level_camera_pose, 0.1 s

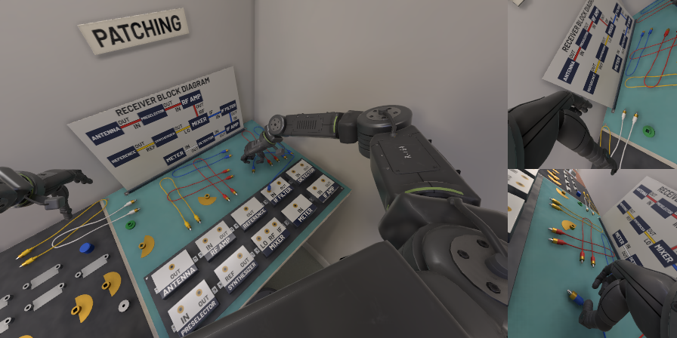R -2 566 484, 0 100 0, -100 0 0, 12, tips 14 22 91, 14 57 92, 5 36 62, -8 33 56, -18 33 50. L -435 401 231, -17 99 -2, 11 0 -99, 81, tips 13 10 103, 18 -89 104, 3 -90 105, -11 -90 102, -24 -88 86. Base. Head -22 51. Camera 1452, 0 78 63, 100 0 0
R499642371500600500400500500012t500500500i500500500m500500500r500500500l500500500 L391600308483599498511500401081t500500500i500500500m500500500r500500500l500500500 B500500500 E500500

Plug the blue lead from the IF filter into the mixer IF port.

R500643371501600500400501500012t500499500r500501499l499500500
